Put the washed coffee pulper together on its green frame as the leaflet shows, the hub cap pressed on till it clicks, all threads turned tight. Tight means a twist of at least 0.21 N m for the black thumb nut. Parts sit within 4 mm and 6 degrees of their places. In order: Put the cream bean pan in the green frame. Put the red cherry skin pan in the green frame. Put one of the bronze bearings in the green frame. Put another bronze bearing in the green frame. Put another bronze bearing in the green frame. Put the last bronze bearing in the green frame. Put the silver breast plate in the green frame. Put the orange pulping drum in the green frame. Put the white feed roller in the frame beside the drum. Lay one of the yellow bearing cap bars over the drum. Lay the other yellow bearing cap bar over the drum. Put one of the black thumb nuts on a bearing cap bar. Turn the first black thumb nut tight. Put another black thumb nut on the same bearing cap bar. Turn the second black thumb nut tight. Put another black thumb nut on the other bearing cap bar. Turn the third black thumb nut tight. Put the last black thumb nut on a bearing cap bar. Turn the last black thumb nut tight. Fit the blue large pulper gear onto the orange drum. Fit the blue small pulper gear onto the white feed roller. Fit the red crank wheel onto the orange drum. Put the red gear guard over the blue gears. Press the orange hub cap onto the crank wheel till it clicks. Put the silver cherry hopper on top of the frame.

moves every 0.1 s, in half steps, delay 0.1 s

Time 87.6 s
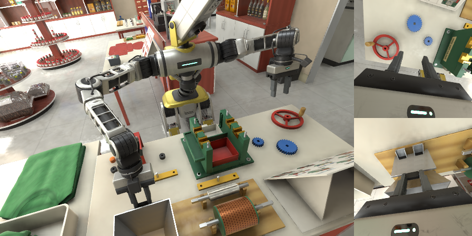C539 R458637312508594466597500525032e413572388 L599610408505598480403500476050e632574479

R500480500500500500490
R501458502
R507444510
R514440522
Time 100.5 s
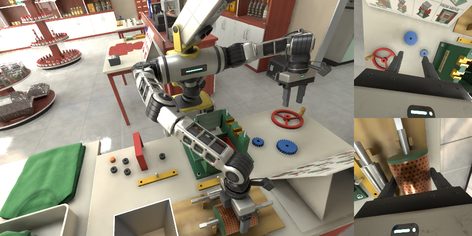C539 R530652307504599486524486404084e478581364 L603610389505598480403500476050e636574460

R500496500500500500490
R500480500500500500490
R500456500
R500426507500500500500
R500412519503500501500
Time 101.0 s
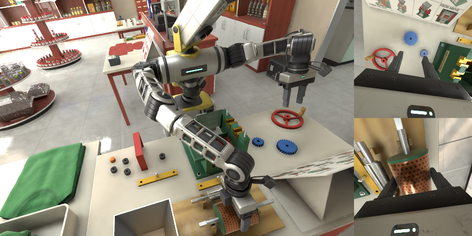C539 R529645307503599487524487404084e477576364 L603610389505598480403500476050e636574460

R500414543508500502500
R498422566513500501500
R499428582516500502500
R499430587518500502500
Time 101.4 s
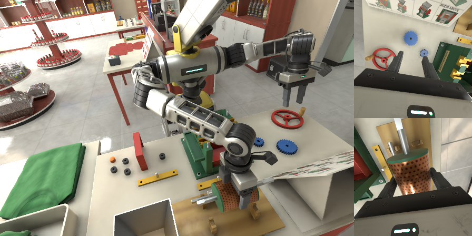C539 R529630318502600494524494403084e471567363 L603610389505598480403500476050e636574460

R499432589518500502500e478448510
R499432589518500502500e480448513
R500430591518500502500
R499430589518500502500
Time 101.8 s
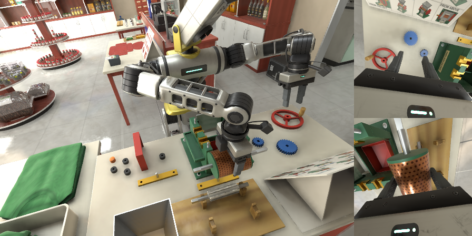C539 R529615339500600509524509403084e464553366 L603610389505598480403500476050e636574460

R498434592519498504500
R497438595519498504500
R498446599521500503500
R499458601521500503500e488478510
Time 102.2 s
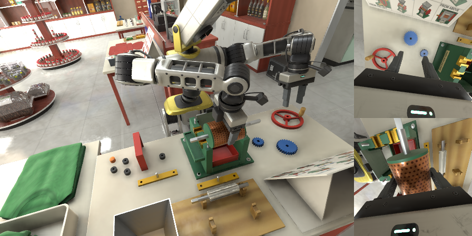C539 R528604357497598521525521405084e462548368 L603610389505598480403500476050e636574460

R498482597521500503500e492488505
R498506592518500502500e493498500
R499534579516500502500e494510494
R498552566510500501500e499518491
